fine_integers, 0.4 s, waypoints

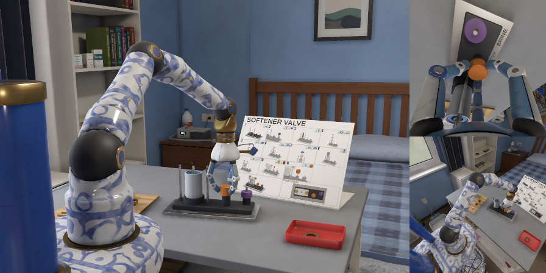R 598 -65 89, 0 0 -100, -100 3 0, 35, tips 0 -25 147, 22 13 147, -22 13 147. Base. Camera -644 -573 510, 89 42 -19, 42 -91 -2
59834,-6524,8939,21846,-22544,40,3469,0,-2502,14701,2205,1293,14697,-2214,1255,14700,0,0,0

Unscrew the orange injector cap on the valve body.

59844,-6518,8914,24591,-19624,-32,1686,0,-1073,14077,568,279,13906,-579,380,13930,-1,0,0
